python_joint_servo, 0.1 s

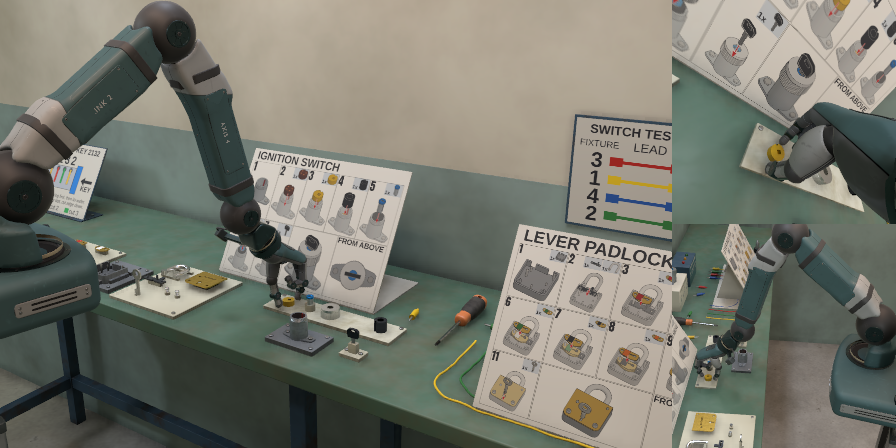R joints 3 45 120 -23 -1, 566 -16 24, 0 -2 -100, 100 -4 0, 19, tips 15 23 125, 15 71 125, 6 43 74. Torso joints 721. Camera -310 -1100 650, 65 69 -32, 73 -68 -1
arm.servo_j([0.060, 0.791, 2.098, -0.394, -0.025])
arm.gripper.move(0.019)
arm.move_thumb(0.015, 0.023, 0.125)
arm.move_index(0.015, 0.071, 0.125)
arm.move_middle(0.006, 0.043, 0.074)
torso.move(0.721)

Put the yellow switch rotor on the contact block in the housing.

arm.servo_j([0.058, 0.791, 2.098, -0.394, -0.027])
arm.gripper.move(0.017)
arm.move_thumb(0.015, 0.026, 0.125)
arm.move_index(0.015, 0.069, 0.125)
